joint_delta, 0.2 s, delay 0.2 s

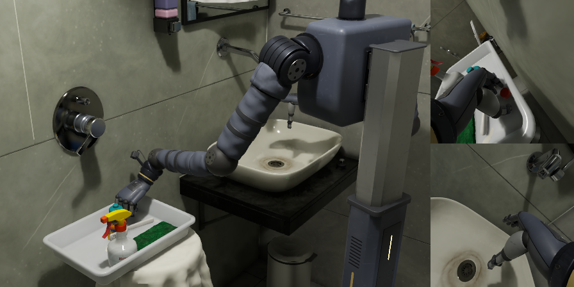R joints -3 25 -14 117 16 -44 9, 519 -182 944, 41 12 -90, 86 27 43, 96, tips 15 -12 123, 21 106 124, 4 106 125, -13 107 122, -28 104 102. L joints 16 22 -6 60 -21 -77 108, 485 517 749, 12 12 -99, 19 -98 -10, 30, tips 15 -16 124, 15 -77 125, 6 -43 75, -10 -40 66, -21 -39 59. Torso joints 811. Base. Camera -911 1148 1622, 75 -54 -38, -58 -81 0

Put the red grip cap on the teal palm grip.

R500500500500500499500500t500500500 L501499499497498501502495t500498500i500504500m500500499r500500501l500500501 B500500500
